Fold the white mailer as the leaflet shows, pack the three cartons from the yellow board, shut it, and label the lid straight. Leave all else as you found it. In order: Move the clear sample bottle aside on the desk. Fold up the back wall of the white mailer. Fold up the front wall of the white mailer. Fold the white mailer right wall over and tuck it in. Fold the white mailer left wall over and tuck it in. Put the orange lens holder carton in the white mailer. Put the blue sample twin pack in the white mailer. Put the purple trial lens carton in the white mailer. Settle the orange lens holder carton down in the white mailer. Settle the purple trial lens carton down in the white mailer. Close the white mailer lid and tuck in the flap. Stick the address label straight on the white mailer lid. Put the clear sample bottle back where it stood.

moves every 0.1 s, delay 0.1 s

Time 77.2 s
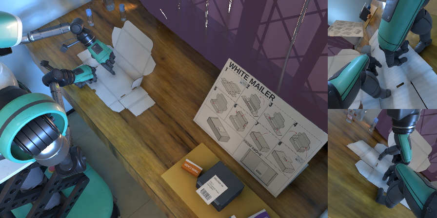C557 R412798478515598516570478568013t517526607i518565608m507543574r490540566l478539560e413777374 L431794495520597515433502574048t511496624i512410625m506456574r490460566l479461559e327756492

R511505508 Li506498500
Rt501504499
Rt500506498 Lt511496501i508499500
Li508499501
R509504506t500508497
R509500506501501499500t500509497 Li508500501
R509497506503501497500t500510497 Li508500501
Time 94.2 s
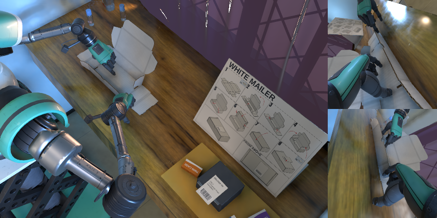C557 R456793435525596513488489599048t515503625i515590626m507543574r490540566l478539560e467727326 L432793494518597517431500572048t515497625i515410625m506456574r490460566l479461559e328756492

R505500523493508509500 Lt501500499
R501499522491508511500e508513530 Li508506502
R497499522490508512500i499502499
R494499522490508512500 Li508505502
R488498522491507512500
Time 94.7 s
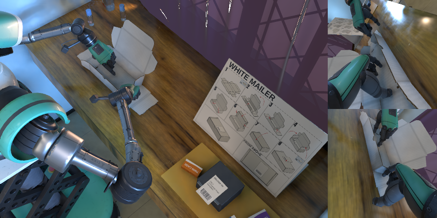C557 R457792445509600498502502600048t515503625i515588626m507543574r490540566l478539560e471734339 L432793494518597517431500572048t515497624i515410625m506456574r490460566l479461559e328756492

R482498520492506511500i500502500
R477499514495504507500
R475501507497502503500
R477501500
R483500496i501500500
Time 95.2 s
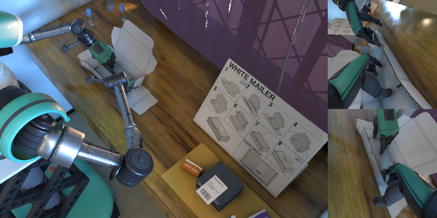C557 R447791452494599487510514599049t515503625i514591625m507543574r490540566l478539560e471741353 L432793494518597517431500572048t515497624i515410625m506456574r490460566l479461559e328756492

R490500496
Rm499500500 Lt500500501
hold
Ri501498501
hold
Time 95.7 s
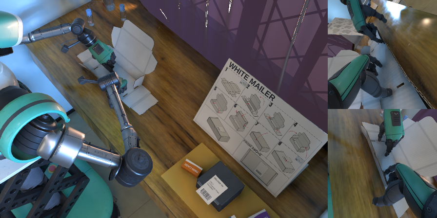C557 R442790451494599487510514599050t515503625i514592625m506543574r490540566l478539560e471742353 L432793494518597517431500572048t515496625i515410625m506456574r490460566l479461559e328756492

Ri501497501 Lt500501500
hold
R503502502i502496500 Lt500501499
R514501502
R525500502 Li509505501
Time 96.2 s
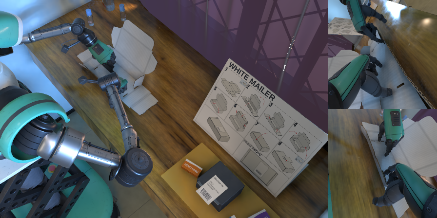C557 R442791451494599487510514599049t515503625i515591625m506543574r490540566l478539560e471742353 L432793494518597517431500572048t515497625i515410625m506456574r490460566l479461559e328756492

R529499497
R526499491500500501500i499500500
R522498483i499501500
R518497480i499502500 Lt500499500i509505502
R511498486
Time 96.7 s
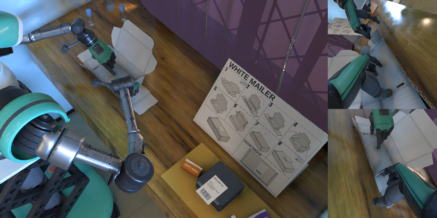C557 R454789445493599487510514599048t515503625i515589625m506543574r490540566l478539560e472737346 L432793494518597516431501572049t515497624i515410625m506456574r490460566l479461559e328756492

hold
hold
Li509506502
hold
hold
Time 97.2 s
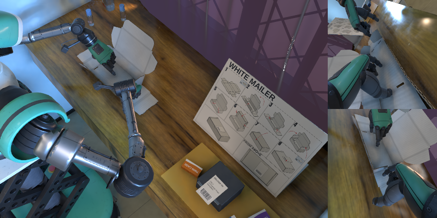C557 R456789443493599487510514599049t515503625i515590625m506543574r490540566l478539560e472734342 L432793494518597516431501572049t515497624i515409625m506456574r490460566l479461559e328756492

hold
R502502501 Lt500500501
hold
Li509506502
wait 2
R492501488506499499500 Li509506502
R482500476511497498500 Lt500500499
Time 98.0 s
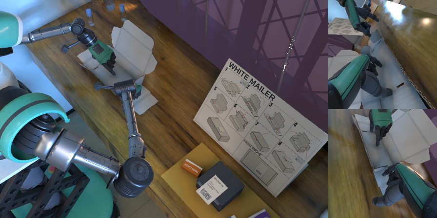C557 R456789442494599488510513599049t515503625i515590625m506543574r490540566l478539560e472734342 L432793494518597516431501572048t515497625i515410625m506456574r490460566l479461559e328756492

R476500474514497497500
R474501484513497497500
R473502498511498498500
R476503509509498498500
R490502516506499499500
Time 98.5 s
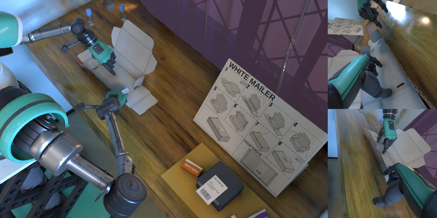C557 R442788435499599510505490599049t515503625i515590625m506543574r490540566l478539560e468728326 L432793494518597516431501572048t515497624i515410626m506456574r490460566l479461559e328756492

R505500518e503508512
R514499519 L495525498504501506500
R515500515 L494525498504501505500
R514501498498499501500 L494525498504501504500
R514501482495498503500 L494524498504501503500
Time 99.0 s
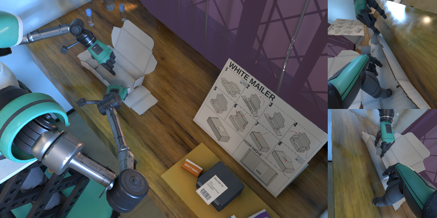C557 R445788442500599513504487599048t515503625i515590626m506543574r490540566l478539560e468733331 L432793494521596517430502572048t515497624i515410626m506456574r490460566l479461559e327756492

R526501483493496506500 L494524498504500502500t501500501i508506501
R541501495492493509500 L495524498503501502500
R552500511492490511500 L495523499502501502500
R555499522492488511500 L495523499501502501500
R553499529493487512500 Lt504499501
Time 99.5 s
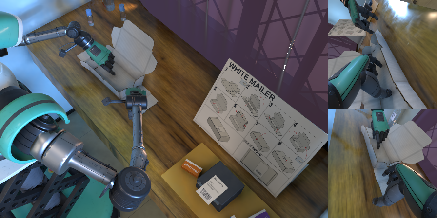C557 R462789438486599500493499600049t515503625i515590625m506543574r490540566l478539560e471726330 L432793494525594521429503570048t512497624i516410626m506456574r490460566l479461559e323757491

R549500532493487512500 L495523500500502503500i507505500
R543503534494489511500 Lt505499501
R538504535495490510500 Lt506499500
R530505531495492509500 Li506505501
R522504525496494506500 Lt507499500
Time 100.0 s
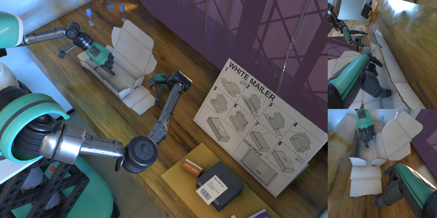C557 R484788453468594486472505596049t515503625i515590625m506543574r490540566l478539560e475734360 L431794494526594523429503570049t512497624i516409625m506456574r490460566l479461559e322757491

R517505520497495504500 Lt508499501
R515505518497496504500
R515505518497496504500 Lt509500501
R507505520497496503500 Li505506502
R492505525497497503500 Lt510500501
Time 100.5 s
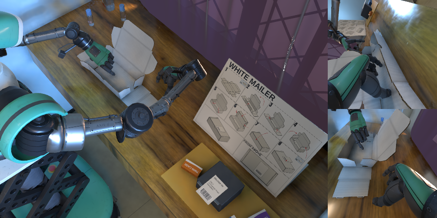C557 R492789462461589478463507593049t515503625i515590625m506543574r490540566l478539560e471732388 L431793494526594522429503570048t512497624i516409625m506456574r490460566l479461559e322757491

R480505526497497501500 Lt511499501
R475504523 Li505506501
R478504514500498497500 Lt512500500
R482501502502499495500e517514462
R484498493503499493500 Lt512500500i504506500
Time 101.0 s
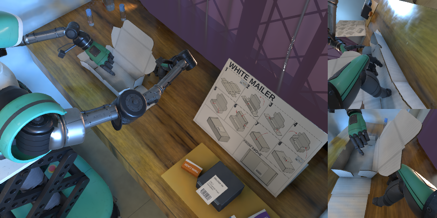C557 R481790472463589474458509591049t515503625i515590625m506543574r490540566l478539560e466730399 L431793494527594522430503571048t513497624i516410626m506456574r490460566l479461559e322757491

R482497487504500491500 Lt513500500
R481496485505500490500
R484497488504499492500 Lt514499501
hold
R498501501 Li503506501
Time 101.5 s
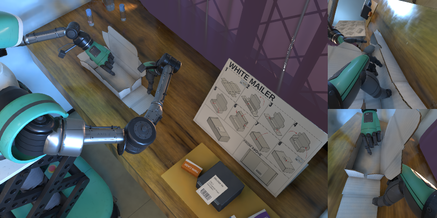C557 R473788466477595480459509591049t515503625i514591625m506543574r490540566l478539560e473734376 L431793494526594522430503571049t513497624i516410625m506456574r490460566l479461559e322757491

hold
R509502503499500502500
R523505504499500504500
R532504495501500503500 Lt514499500i503506502
R532502479504500500500t500498500
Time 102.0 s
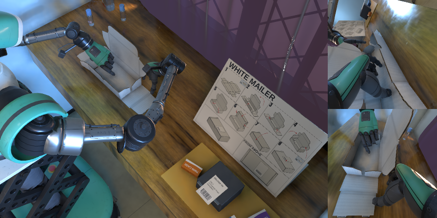C557 R478789466474594480459508591049t515503625i515591625m506543574r490540566l478539560e473734378 L431793494526594523430502571048t513497624i515410625m506456574r490460566l479461559e322757491

R523500472507500497500t500501498i500497496
R510502475509499496500t500503498i500498500 Lt514499500
R499503483509498496500t501513500i501487500m501500498r500500498l501500498
R493505486509498497500t500499500i500498496m501500500r499500500l501500500e500501467
R491505488510498497500t500501495i500498492
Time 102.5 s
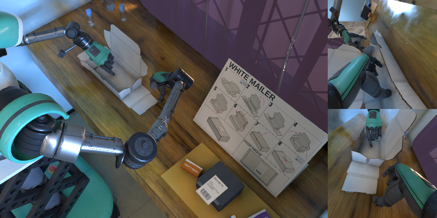C557 R485789454480598493457497590039t515509624i515583625m506543573r490540566l479539559e474735364 L431793494527594522430503572048t513497624i515410626m506456574r490460566l479461559e322757491

R491506488510498497500t499499492i499503492m500500501r500500501 Lt515498501
R491507489510497497500i500499492
R491507489510497497500t500504491i500496492 Li504506500
R491507489510498497500t501505491i501496492
R492506489510498497500t501505492i501496495
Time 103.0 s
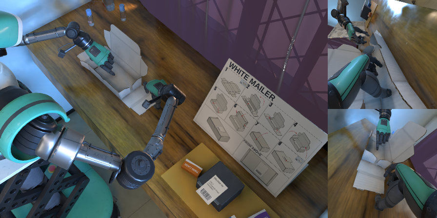C557 R479792448486598511452484586036t515511614i515580611m506543574r490540566l479539560e472736348 L431793494527594522430503572048t513497624i515410626m506456574r490460566l479461559e322757491

R494504493507498498500t500504498i500497499
Rt500508499i501493498m500500498r500500497l500500498
Rt500500499i500499499m499500500r500500499l500500499
Rt500500498i500501500m500500501 Lt515497500i503506501
R501502502m500500501r500500501l500500501
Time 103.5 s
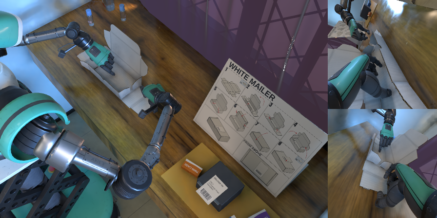C557 R477793445489598519450478584026t516518608i516575607m506543573r490540565l479539559e471736341 L431793494526594523430502572049t513497624i515410625m506456574r490460566l479461559e322757491

Rr500500501
Ri500501500
R501502502
hold
R500502502
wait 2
R501507502
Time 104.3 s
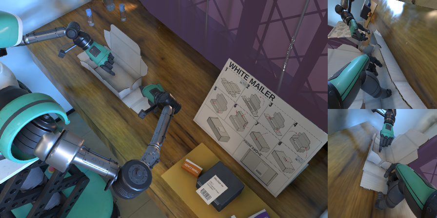C557 R477793445488598519450478584029t516517607i516577608m506543574r490540566l479539560e470736341 L431794494526594522430503572049t513497624i515409625m506456574r490460566l479461559e322757491

R500513503 Lt515497501
R499516503 Li503507502
R499514503 Lt515496501
R500510502
hold
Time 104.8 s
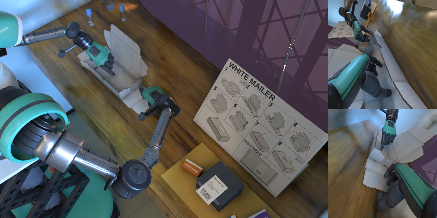C557 R476798446488598519450478584029t516517607i516577608m506543574r490540566l479539560e470738342 L431793494527594522430503572048t513497624i515410626m506456574r490460566l479461559e322757491

hold
Lt516497500
Rt501499500 Li504507500
R499504505 L498524499
R496504507 L499524498
R494504508
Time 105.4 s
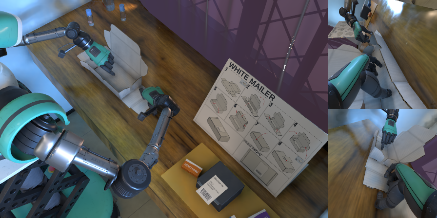C557 R476798446489598519450478584029t516517607i516577608m506543574r490540566l479539560e470738342 L431794493527594522430503572049t513498624i515411625m506456574r490460566l479461559e323757491

R494504509 L497524499
R494504509t501499500 Lt516493501i503504501
R493504509501500501500
R493504509 Lt516492501i503503501
Rt501503499 Lt516490500i503502501
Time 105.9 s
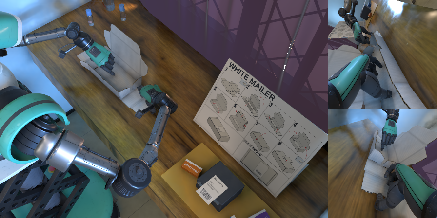C557 R474798448490598519450479584032t516513608i516577608m506543574r490540566l479539560e470739344 L432794493527594522431503572050t513500624i515413625m506456574r490460566l479461559e323757491

Li504501501
Rt501505499 L497524500t517489500i504500501
R495502506t501506498 Lt516488501i504500501
R495498506t501507498 Li504500501
R495493507501500502500e502496499 Lt516488501i504500501
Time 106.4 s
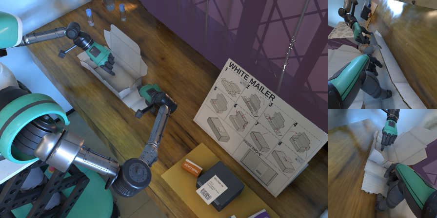C557 R474798448490598518450479584033t515513608i516577608m506543574r490540566l479539560e470739344 L432794493527594522431503572050t513499624i515412625m506456574r490460566l479461559e323757491

R495488508502500502500t502508497 Lt516487500i504499501
R494485509503500503500t502508496
R492484510504500504500t502509496
R490485512505501504500t501509496 Lt516487501i504499501
R489488513505501504500t501507497
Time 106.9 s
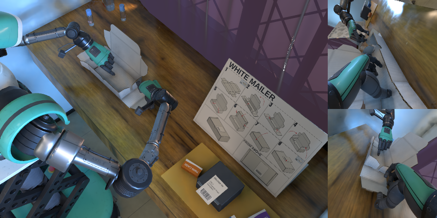C557 R473790450487596523451474583028t516517606i516577608m506543574r490540566l479539560e471737343 L431793494527594522431503572049t513498624i515411625m506456574r490460566l479461559e323757491

R492496510503500503500
R497501507t501500500 Lt517487500
Rt500498501 Lt516488500
Rt500496501
Rt500496501
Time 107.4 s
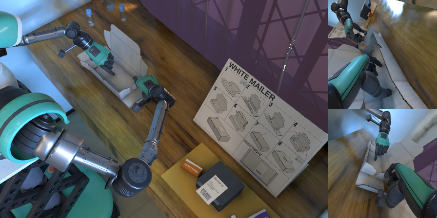C557 R470787452485595526451469582024t517522605i516578608m506543574r490540566l479539560e471737343 L431793494527594523430503572048t513496624i515409626m506456574r490460566l479461559e323757491

Rt500496501
Rt500496501 Li503501500
R500504502t500496501
R504506499499500500500t500496501 L498523498
R512509490497500499500 L497520499
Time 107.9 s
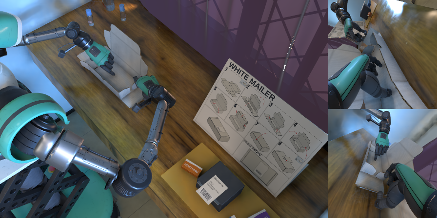C557 R471787452485595526451470582029t516517607i516578608m506543574r490540566l479539560e471737343 L431793494527594523430502572048t513497624i515410625m506456574r490460566l479461559e323757491

R517515485495500498500 L497518499
R515524488t500500499 L497518499
R505527497499500500500t500501500
R493518508 Lt516490500i503504501
R487506516502500501500 Lt516491500
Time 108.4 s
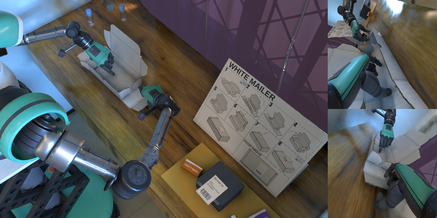C557 R475796447486597522451474583030t516516607i516578608m506543574r490540566l479539560e470738341 L431793494526594523430502572047t514495624i516407625m506456574r490460566l479461559e323757491

R484496517506500502500e499504503 Li502505501
R484489513509500502500 Lt516492500
R485479509509499498500 Li502506501
R485472509507498495500
R482469512506497494500 Lt516493500i502507501
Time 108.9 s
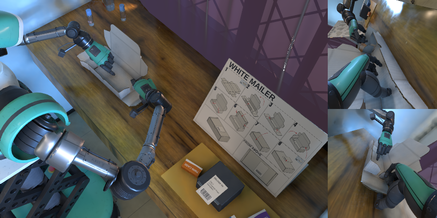C557 R467790454487593533450465579030t516516607i516578608m506543574r490540566l479539560e469740342 L431793494526594523430502572048t514495624i515408625m506456574r490460566l479461559e323757491

R479472515505497494500t500501499
R475477520504496495500
R474483523503496496500 Li502507501
R474491525502496497500t500501499 Lt516493500i502508501
R480495520500497497500e503502519
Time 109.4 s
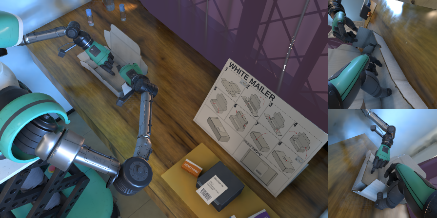C557 R455778463494592540442464573029t516516607i516578608m506543574r490540566l479539560e471738344 L431793494526594522430502572048t514495624i515408625m506456574r490460566l479461559e323757491

R494494508496499496500e506493510 Lt515494500
R509490493493501494500
R522488479493502493500 Li501509501
R531487470494502493500
R536487465494502493500t501499500
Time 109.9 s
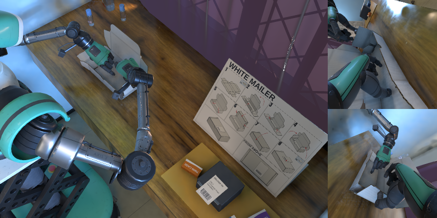C557 R458773460503595532438476575028t516517606i516578608m506543574r490540566l479539560e473734347 L431793494526594522431502572048t513496624i515409625m506456574r490460566l479461559e323757491

R532489470495501494500t500499500 Li502509501
R519494483
Lt516494501
hold
hold
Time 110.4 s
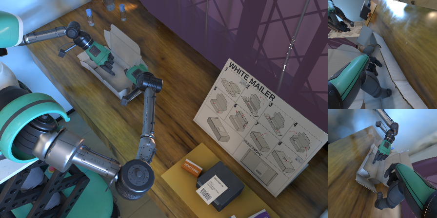C557 R468769450509596528438484577029t516517607i516578608m506543574r490540566l479539560e473727337 L431793494526594522431502572048t513496624i515409625m506456574r490460566l479461559e323757491

R501501502t500499501i500500501
Rt501497506i499505508
Rt502488514i498515515
Rt500479516i499523514
Rt497476510i501518508 Lt516494500i503509501
Rt499484503
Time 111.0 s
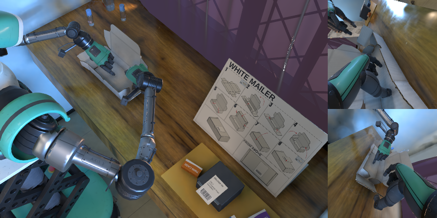C557 R468769450509596528438484577048t517505620i514594623m506543574r490540566l479539560e473727337 L431793494526594522431502572048t513496625i515410625m506456574r490460566l479461559e323757491

Rt499493499i501505499
Rt500497499i500503499
hold
hold
hold
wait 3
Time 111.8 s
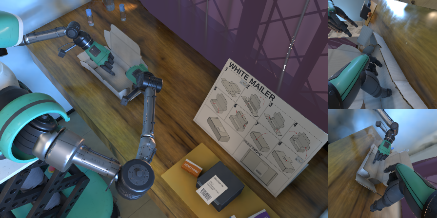C557 R468769450509596528438484577071t515488623i515606623m506543574r490540566l479539560e473727337 L431793494526594522431502572048t513496624i515409625m506456574r490460566l479461559e323757491

hold
R503502499t500503501i500497501
R506503496501500501500t500505502i500495502 Li502510501
R507503494502500501500 Lt515494500
R507503494t500505501i500495501
R506503495501500501500t500507502i500492502
R507503494501499501500t500501500i500499500 Lt516493500
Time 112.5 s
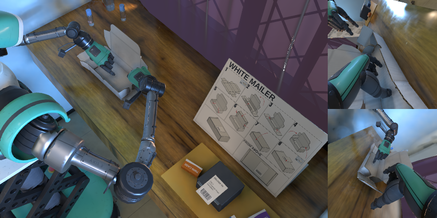C557 R470770447508595529438482576064t515493625i515600626m506543574r490540566l479539560e472726334 L431793494526594522431502572048t513497624i515410626m506456574r490460566l479461559e323757491

R507503494502499501500t500501500i500499500
R507503494t500511501i500489501m500500498r500500498l500500498
R506504494501500501500t500499499i500500499m500501500r499500500l501500500
R506503495502500501500t500501499i500499499m500500501
R506503495t500498499i500502499m500500501r500500501l500500501 Lt516493500
